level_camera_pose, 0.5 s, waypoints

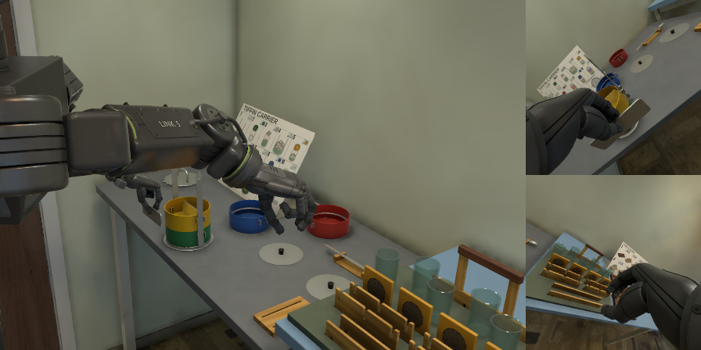R 48 399 775, 20 98 4, 96 -21 20, 19, tips 13 24 105, 20 55 106, 6 55 106, -8 33 56, -18 33 50. L -289 674 1384, 8 100 5, -83 9 -55, 0, tips 13 -35 104, 20 -45 105, 6 -44 105, -8 -34 48, -18 -34 43. Base. Camera 820, 1 38 93, 100 -2 0
R512600444520598504596479520019t500500500i500500500m500500500r500500500l500500500 L428669596508600505417509445000t500500500i500500500m500500500r500500500l500500500 B500500500

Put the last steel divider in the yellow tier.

R512600444520598504596479520018 L439667614507600505421509440000t502480491i498510496m498511494
